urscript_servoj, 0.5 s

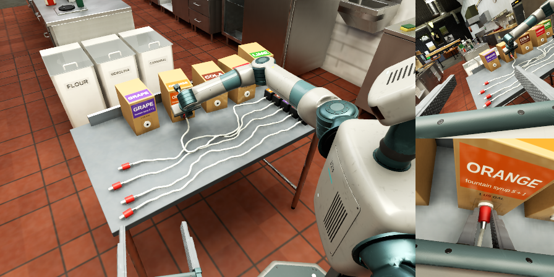R joints 76 69 -90 94 -136 86 92, 610 -678 56, 19 -62 -76, -89 -44 14, 24. L joints 29 22 3 128 -91 75 -36, 548 103 311, 34 -94 -7, -91 -31 -28, 128. Torso joints 711. Base. Camera 391 416 881, 7 -74 -67, -100 -8 -2
servoj([1.3307, 1.2087, -1.5718, 1.6418, -2.3715, 1.4949, 1.6087]) # right
rq_move(207) # right
servoj([0.4986, 0.3853, 0.0479, 2.2318, -1.5904, 1.3063, -0.6293]) # left
rq_move(0) # left
set_torso([0.711])
set_base([0.000, 0.000, 0.0000])

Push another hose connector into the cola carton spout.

servoj([1.3494, 1.2143, -1.5616, 1.6773, -2.3607, 1.5335, 1.6081]) # right
rq_move(173) # right
